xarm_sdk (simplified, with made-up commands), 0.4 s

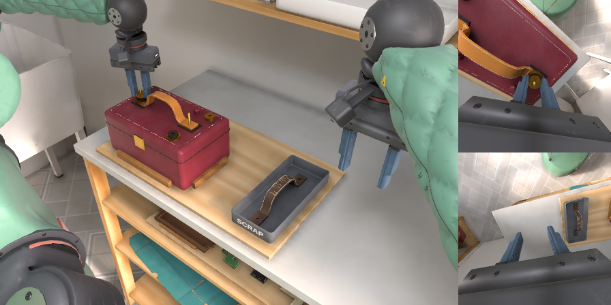R 503 -381 312, 0 0 -100, -16 99 0, 50. L 494 253 170, 0 0 -100, -54 84 0, 25. Camera 61 -595 708, 51 59 -63, 75 -66 -1
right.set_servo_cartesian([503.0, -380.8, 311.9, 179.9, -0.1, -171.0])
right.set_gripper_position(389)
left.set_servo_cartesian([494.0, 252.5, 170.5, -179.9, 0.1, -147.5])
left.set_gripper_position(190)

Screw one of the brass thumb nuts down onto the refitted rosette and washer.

right.set_servo_cartesian([502.9, -380.9, 312.0, 179.9, -0.1, -171.0])
left.set_servo_cartesian([493.7, 252.3, 170.5, -180.0, 0.0, -199.7])
left.set_gripper_position(0)
